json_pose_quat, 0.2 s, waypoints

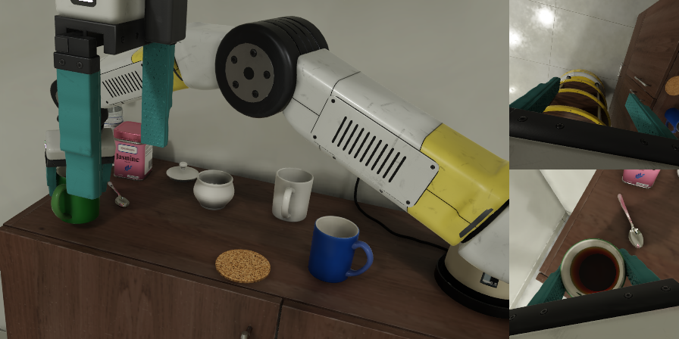R 831 -479 898, 31 -39 -87, -78 -63 0, 80. L 510 -57 1185, 0 0 -100, 0 -100 0, 110. Camera 309 318 1363, 21 -89 -40, -96 -27 11
{"right": {"position": [0.831, -0.479, 0.898], "rotation": [0.111, 0.872, -0.416, 0.232], "gripper": 0.080}, "left": {"position": [0.510, -0.057, 1.185], "rotation": [0.001, -1.000, 0.000, 0.001], "gripper": 0.110}}

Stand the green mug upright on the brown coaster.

{"right": {"position": [0.807, -0.477, 0.912], "rotation": [0.115, 0.863, -0.435, 0.229], "gripper": 0.069}, "left": {"rotation": [0.000, -1.000, 0.000, 0.000]}}
